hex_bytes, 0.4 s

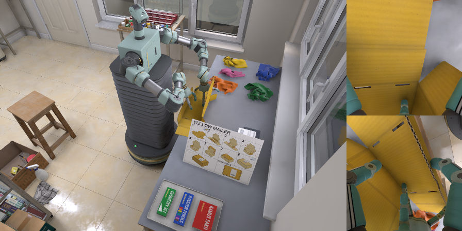R 91 1202 1190, 34 93 -13, -12 18 98, 94, tips 0 -53 146, 51 29 147, -46 26 147. L 234 1281 1349, 17 98 5, 95 -18 24, 142, tips 0 109 127, 96 -56 128, -96 -55 128. Base. Camera 2036, -2 75 67, 100 3 0

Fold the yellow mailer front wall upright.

6AC740A4580080080072E8008008007C57E87F38008008008008008008008008000008008008007F680A8128037F880C800800800
